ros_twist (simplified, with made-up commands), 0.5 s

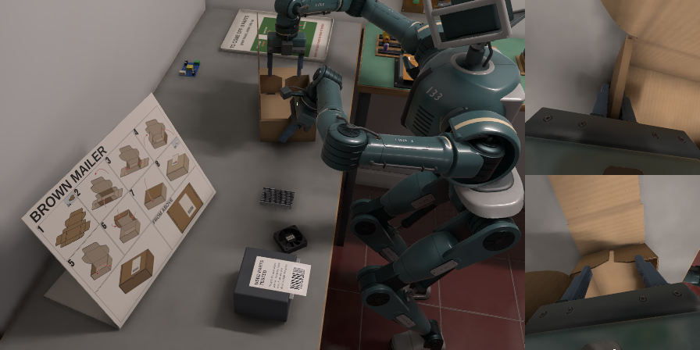R 471 -260 82, 1 7 -100, -100 -5 -1, 77. L 472 -28 23, 51 2 -86, 6 -100 1, 15. Base. Camera 506 1119 946, 1 -73 -69, -100 -3 1

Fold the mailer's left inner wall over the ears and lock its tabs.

right_twist: {linear: {x: 0.000, y: 0.000, z: 0.000}, angular: {x: 0.00, y: 0.00, z: 0.00}}
right_gripper: {position: 0.078}
left_twist: {linear: {x: -0.002, y: 0.002, z: 0.050}, angular: {x: 0.15, y: 0.01, z: 0.10}}
left_gripper: {position: 0.018}
cmd_vel: {linear: {x: 0.000, y: 0.000}, angular: {z: 0.000}}
